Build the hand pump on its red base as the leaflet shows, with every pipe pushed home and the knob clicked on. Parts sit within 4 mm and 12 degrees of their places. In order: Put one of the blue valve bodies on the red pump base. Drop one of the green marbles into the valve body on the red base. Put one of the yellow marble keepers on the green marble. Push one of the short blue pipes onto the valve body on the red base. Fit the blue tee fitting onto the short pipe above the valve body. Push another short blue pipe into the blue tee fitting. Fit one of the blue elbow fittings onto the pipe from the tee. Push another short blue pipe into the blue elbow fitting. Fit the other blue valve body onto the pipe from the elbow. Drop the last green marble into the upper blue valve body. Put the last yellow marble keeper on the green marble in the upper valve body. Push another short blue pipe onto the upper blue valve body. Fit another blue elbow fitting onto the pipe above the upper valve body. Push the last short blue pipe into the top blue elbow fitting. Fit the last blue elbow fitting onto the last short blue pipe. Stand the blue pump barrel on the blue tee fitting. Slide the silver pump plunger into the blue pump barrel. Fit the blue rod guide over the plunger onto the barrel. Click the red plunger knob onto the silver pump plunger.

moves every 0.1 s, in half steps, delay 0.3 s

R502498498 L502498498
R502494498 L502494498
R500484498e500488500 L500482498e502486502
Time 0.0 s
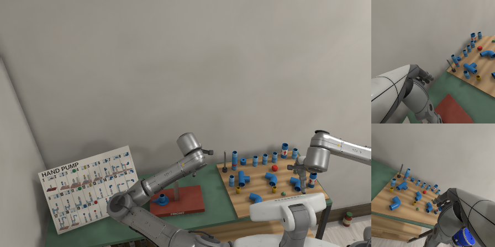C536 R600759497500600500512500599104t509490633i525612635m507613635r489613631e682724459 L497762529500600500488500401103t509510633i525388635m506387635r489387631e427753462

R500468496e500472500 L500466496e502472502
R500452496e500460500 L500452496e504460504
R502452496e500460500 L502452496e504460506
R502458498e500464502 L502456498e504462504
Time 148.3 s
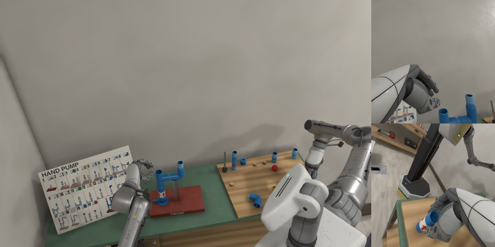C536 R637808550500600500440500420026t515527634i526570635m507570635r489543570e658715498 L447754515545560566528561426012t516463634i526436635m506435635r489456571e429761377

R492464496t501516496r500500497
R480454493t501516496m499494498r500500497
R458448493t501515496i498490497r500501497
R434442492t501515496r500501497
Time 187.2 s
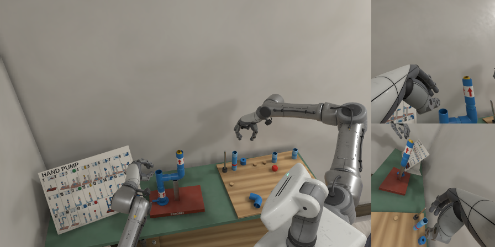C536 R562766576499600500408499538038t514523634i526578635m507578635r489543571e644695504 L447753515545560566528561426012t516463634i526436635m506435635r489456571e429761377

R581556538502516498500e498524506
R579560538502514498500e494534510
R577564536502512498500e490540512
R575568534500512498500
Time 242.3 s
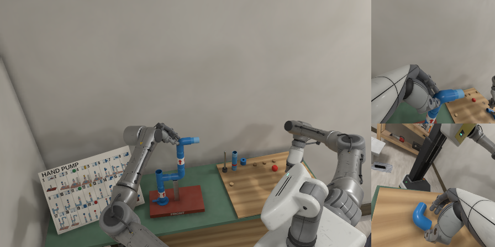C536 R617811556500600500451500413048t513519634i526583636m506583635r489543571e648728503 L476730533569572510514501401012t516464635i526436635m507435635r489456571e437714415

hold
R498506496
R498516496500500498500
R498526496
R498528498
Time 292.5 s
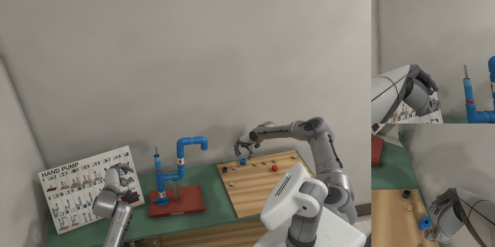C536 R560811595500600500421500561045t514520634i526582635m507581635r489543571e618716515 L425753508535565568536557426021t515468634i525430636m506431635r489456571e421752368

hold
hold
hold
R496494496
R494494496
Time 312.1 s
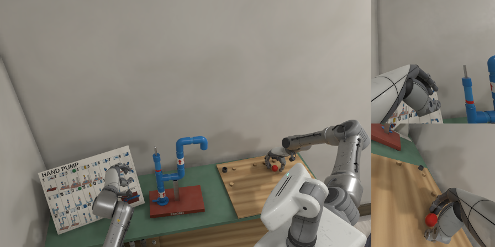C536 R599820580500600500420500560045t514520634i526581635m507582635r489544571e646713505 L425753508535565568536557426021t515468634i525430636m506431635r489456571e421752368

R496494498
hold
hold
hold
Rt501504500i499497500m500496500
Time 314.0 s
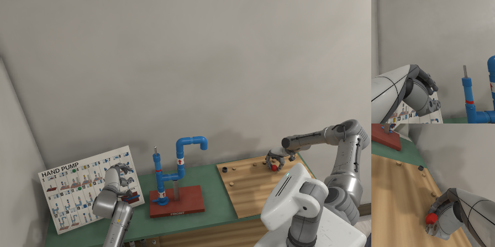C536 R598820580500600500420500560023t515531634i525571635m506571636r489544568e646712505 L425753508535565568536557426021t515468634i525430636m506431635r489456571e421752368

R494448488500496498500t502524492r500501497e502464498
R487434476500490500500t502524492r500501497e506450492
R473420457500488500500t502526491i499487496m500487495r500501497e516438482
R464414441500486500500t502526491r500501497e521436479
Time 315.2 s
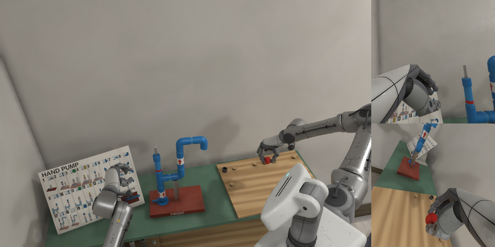C536 R579782554501600501407500537023t515532634i526570635m506571635r489546560e657687494 L425753508535565568536557426021t515468634i525430636m506431635r489456571e421752368

R426434436498474500500t503533487
R422436440498474502500t503533487
R420436444498474502500t503533487e459478521
R417436448498474500500t503533487
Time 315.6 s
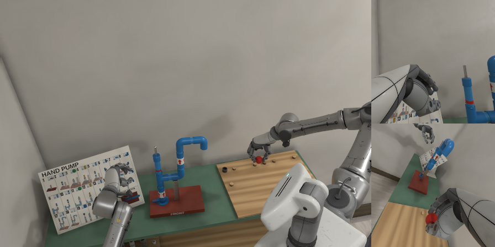C536 R565768541501600501402500519023t515532634i526570635m506571635r489546560e657683493 L424753507535565568536557426021t515468634i525430636m506431635r489456571e421752368

R415434450500474500500t503533487
R413436454500474500500t503533487
R411438458500476500500t503533487
R409440461500476500500t502531488i497485495m500484493e423472528
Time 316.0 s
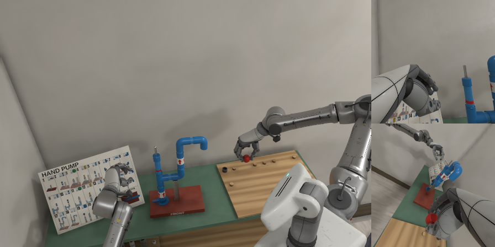C536 R550757532500600501400500503023t515532634i526570635m506571635r489546560e651679495 L424753507535565568536557426021t515468634i525430636m506431635r489456571e421752368

R409440465500478502500t501524492i498488496m500488495e417472526
R407440471498478502500t501524492
R405442477500480500500t501524492
R404446481500482500500t501526491m500487495
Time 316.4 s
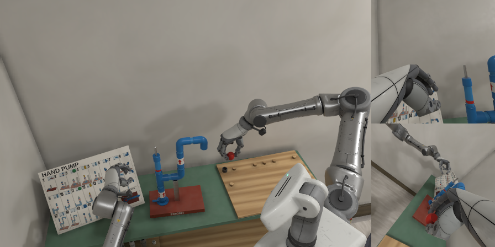C536 R529743522500600501401500483023t515531634i525570635m507571635r489546560e634672502 L424753507535565568536557426021t515468634i525430636m506431635r489456571e421752368

R402446485500484502500t502529489i498486495m500485494e399488517
R400448491500486502500t502532487i497484495m500484493e394490513
R398450497500490502500t503534486m499483493e392494509
R398454503t503534486e388498503
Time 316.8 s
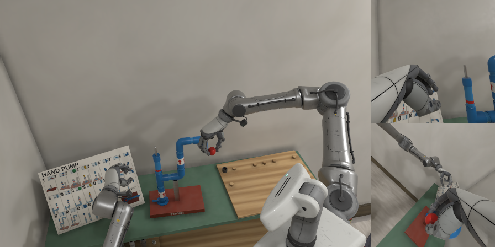C536 R508731519500600501405500469023t515531634i526570635m507571635r489546560e615669506 L424753507535565568537557426021t515468634i525430636m506431635r489456571e421752368

R400458509502498500500t502533486e386502497
R398462515t502533487i498483494e382508491
R397468523t502533487e374516487
R397478531t502533487e367526478
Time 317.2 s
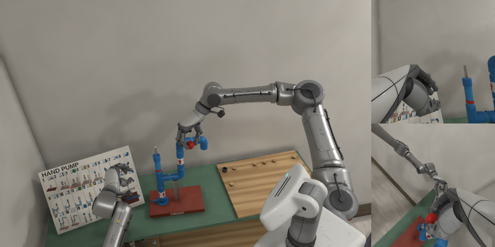C536 R486721519500600500406500465023t515532634i525570635m507571635r489546560e593668506 L424753507535565568537557426021t515468634i525430636m506431635r489456571e421752368

R399492539t502533487e357540468
R411510538t502533487e361550462
R433534532t502533487e383556463
R461546525t502533487e417552472
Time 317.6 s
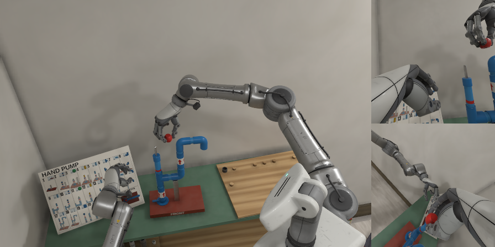C536 R464717526500600500407500464023t515532634i526570635m507571635r489546560e565672501 L424753507535565568537557426021t515468634i525430636m506431635r489456571e421752368

R488542514t502533487e458538489
R502526504t502533487e486522500
R508512500t502531488i497485495m499484494e492510500
Rt501523492i498488496m499488495e490510498
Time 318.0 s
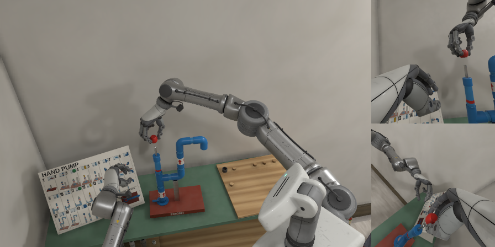C536 R452725531500600500407500464023t515532634i526570635m507571635r489546560e549681496 L424753507535565568537557426021t515468634i525430636m506431635r489456571e421752368

R504500498t501523492
Rt501524492
Rt501524492
Rt501524492i498489497
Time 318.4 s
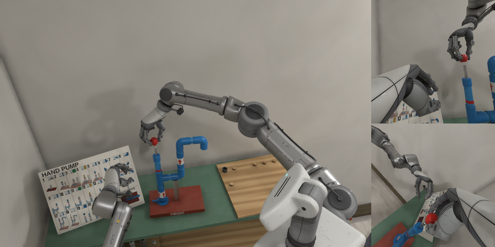C536 R453726531500600501406500465023t515531634i526570635m507571635r489546560e550682497 L424753507535565568537557426021t515468634i525430636m506431635r489456571e421752368

Rt501524492m500488496
Rt501524492
Rt501524492
Rt501524492
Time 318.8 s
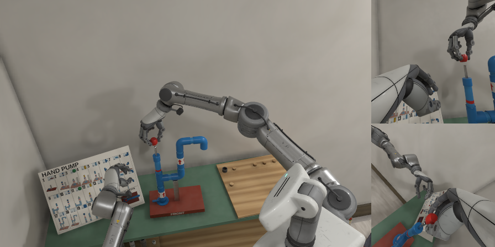C536 R453727531500600501406500465023t515531634i526570635m506571635r489546560e550682497 L424753507535565568537557426021t515468634i525430636m506431635r489456571e421752368

R508500496t501524492i498488496
R510500496t501524492
Rt501524492
Rt501524492
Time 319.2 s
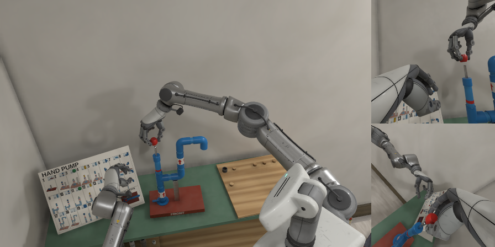C536 R453727531500600501406500465023t515531634i526570635m507571636r489546560e550681497 L424753507535565568537557426021t515468634i525430636m506431635r489456571e421752368

Rt501524492
Rt501524492
R506502496t501524492
R506504494500500502500t501524492
R506506494t501524492
R506506496500500502500t501524492
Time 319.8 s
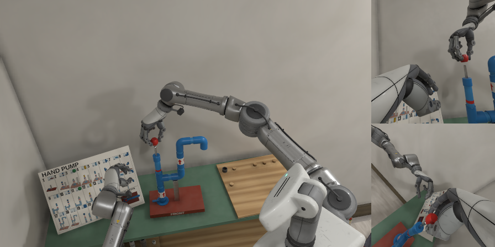C536 R453727531500600501406500465023t515531634i526570635m507571636r489546560e551681497 L424753507535565568537557426021t515468634i525430636m506431635r489456571e421752368

R506508496500500502500t501524492
R504510496t501524492
R504510496t501524492
R504510496t501524492
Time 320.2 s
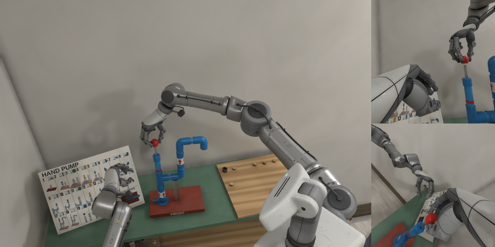C536 R453729530499600501406499465023t515531634i526570635m507571636r489546560e553682499 L424753507535565568537557426021t515468634i525430636m506431635r489456571e421752368

R504506498t501524492
R504504498t501524492
Rt501524492
Rt501524492
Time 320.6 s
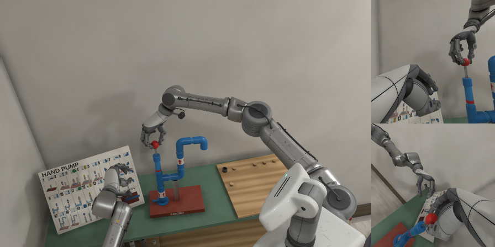C536 R453731530498600501406499465023t515531634i526570635m507571636r489546560e554683499 L424753507535565568537557426021t515468634i525430636m506431635r489456571e421752368

Rt501524492
Rt501524492
Rt501524492
R504502498t501524492
R504510496502500502500t501524492
R504516496t501524492
R506518498t501524492
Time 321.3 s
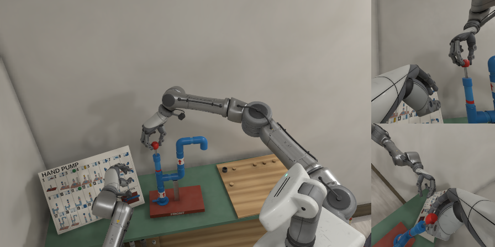C536 R453732530498600501406499465023t515531634i526570635m507571636r489546560e554683500 L424753507535565568537557426021t515468634i525430636m506431635r489456571e421752368

R506520498t501525491i498487496m499487494
R504528500t502529490i497486496m499485494
R502530500t502532488i497485495m499484494
Rt504534487i498485495m499484494
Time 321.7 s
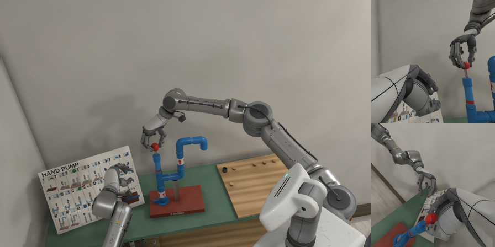C536 R453734530497600502406498465023t515531634i526570635m507571635r489546560e555684501 L424752507535565568537557426021t515468634i525430636m506431635r489456571e421752368

R504522502500500498500t504534487
Rt504534487m500484494
R504514502t504534486e486506496
R504500500t504534486e488500494
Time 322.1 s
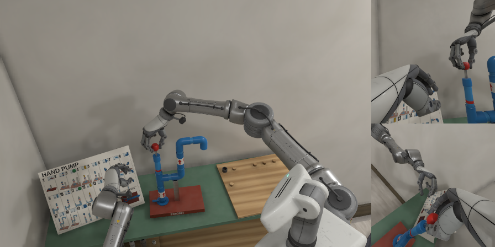C536 R453735530497600502406498465022t515531634i526568635m506570634r489546560e555685501 L424752507535565568536557426021t515468634i525430636m506431635r489456571e421752368

R504488500t504534486e488496492
R504474498t504534487
R506462496t503530489i497487496m499485494
R508462494t502524492i498491497m499488496
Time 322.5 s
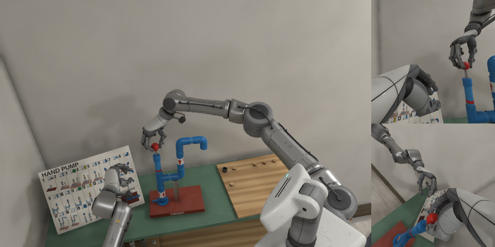C536 R453734530498600502406499465022t515531634i526568635m507571635r489546560e555684500 L424753507535565568537557426021t515468634i525430636m506431635r489456571e421752368

R508472496t502524492
R504484498t502524492
Rt502524492i498490497
R504496498t502524492
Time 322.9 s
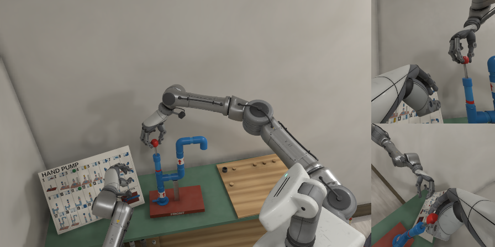C536 R453728530498600502406498465022t515531634i526569635m506571635r489546560e555681499 L424752507535565568536557427021t515468634i525430636m506431635r489456571e421752368

Rt503528491i498488497m500486495
Rt503531489i498486496m500485494
Rt504534487i498485495m500483493
R504504498t504533487
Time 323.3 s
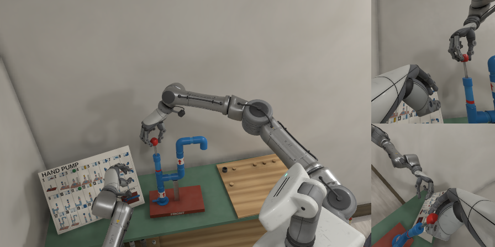C536 R453727530498600502406498465022t515531634i525569635m506571635r489546560e554681499 L424753507535565568537557426021t515468634i525430636m506431635r489456571e421752368

R504514498502500500500t504533487
R506522496t503533487
R506522496504500502500t503533487
R506520498t503533487
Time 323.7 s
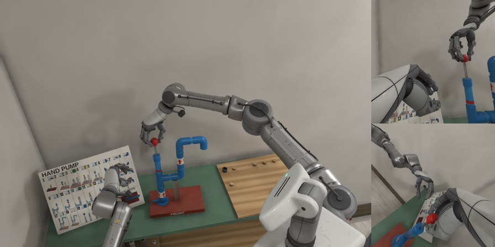C536 R453729530498600502406499465022t515531634i525569635m506571635r489546560e554681499 L424753507535565568537557426021t515468634i525430636m506431635r489456571e421752368

R506520498502500502500t503533487
R506516498t501518495i499492498m500491497
R504508496t500501500i500500501m500499500
Rt500499500i500501500m500501500
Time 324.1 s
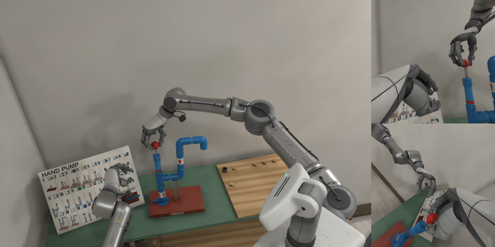C536 R453733530497600504407498465022t515531634i525569635m506571635r489546560e556682501 L424752507535565568537557426021t515468634i525430636m506431635r489456571e421752368

R504500498
Rt500500499i500501499m500501499
Ri500501500m500501500
Rt499496500i500505500m500505500
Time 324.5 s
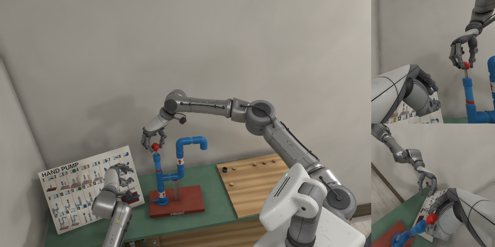C536 R454735530496600504407498465026t515529635i526570635m506572635r489546560e557683502 L424752507535565568537557426021t515468634i525430636m506431635r489456571e421752368

Rt499493500i500508500m500508500r500498505
Ri500506500r500497507
Rt500497500m500502500r500498508
Rm501498500r500499506
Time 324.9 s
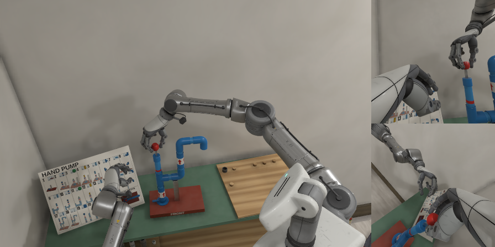C536 R453735530496600504407498465031t515527634i526573635m506575635r489546560e557684502 L424753507535565568537557426021t515468634i525430636m506431635r489456571e421752368

Rt500501500r500500504
R504490498t500497500i500504500m500503500r500500503e488498492
R504474498t499493500i500508500m500507500
R504460498t498490500i500510500m500510500
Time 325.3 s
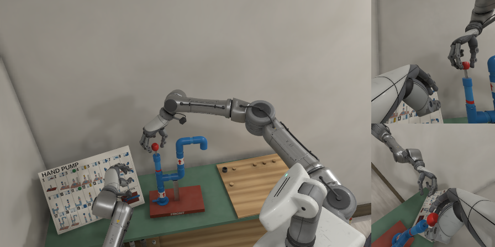C536 R454735530496600504407498465039t514522634i526578635m507579635r489543569e557684502 L424753507535565568537557426021t515468634i525430636m506431635r489456571e421752368

R504454496t499493500
R510446490
R521438481
R535430465e534452497
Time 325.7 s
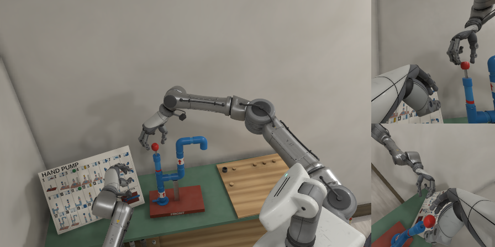C536 R454728530496600504407498465057t513514634i526587635m507587635r489544571e556680500 L424753507535565568537557426021t515468634i525430636m506431635r489456571e421752368

R551430449
R560434442
R558440442500500500500
R545448453e544462493
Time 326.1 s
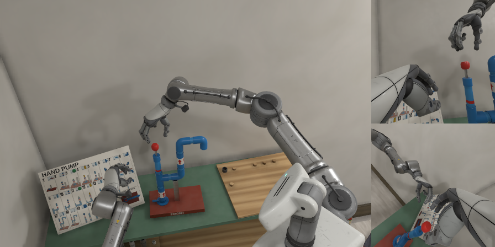C536 R460715523496600505406498465058t512513634i526588635m507589635r489544571e566670500 L424753507535565568537557426021t515468634i525430636m506431635r489456571e421752368

R531460469
R519474481
R510488490
R506494496
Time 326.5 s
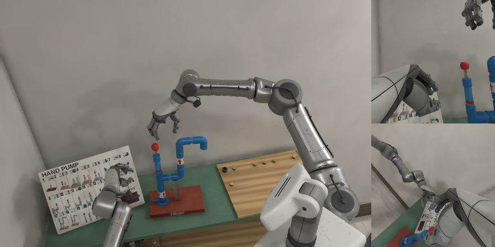C536 R469705514496600505406498465059t512513634i526588635m507589635r489544571e576662500 L424752507535565568536557426021t515468634i525430636m506431635r489456571e421752368

hold
hold
hold
hold
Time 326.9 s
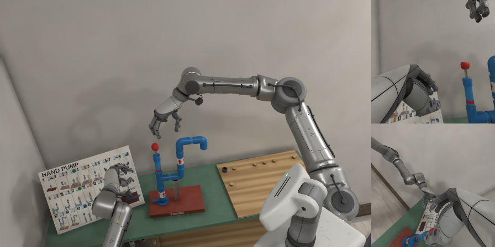C536 R470702513496600505406498465059t512513634i526588635m507589635r489544571e579660499 L424753507535565568537557426021t515468634i525430636m506431635r489456571e421752368

hold
R500498500
hold
hold
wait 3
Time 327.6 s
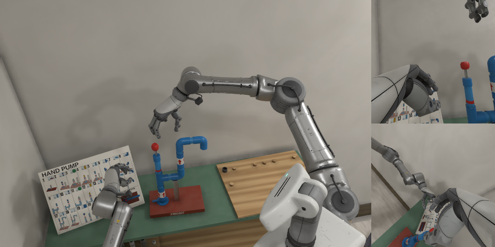C536 R470702513496600505406498465059t512513634i526588635m507589635r489544571e578660499 L424753507535565568537557426021t515468634i525430636m506431635r489456571e421752368

hold
hold
hold
hold
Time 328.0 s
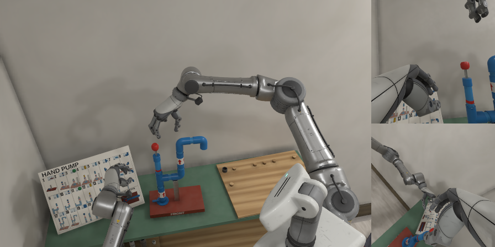C536 R470702513496600505406498465059t512513634i526588635m507589635r489544571e578660499 L424753507535565568537557426021t515468634i525430636m506431635r489456571e421752368

hold
hold
hold
hold
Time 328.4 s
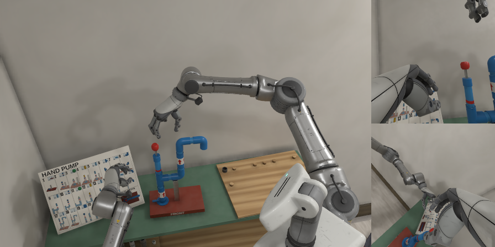C536 R470702513496600505406498465059t512513634i526588635m507589635r489544571e578660499 L424753507535565568537557426021t515468634i525430636m506431635r489456571e421752368

done
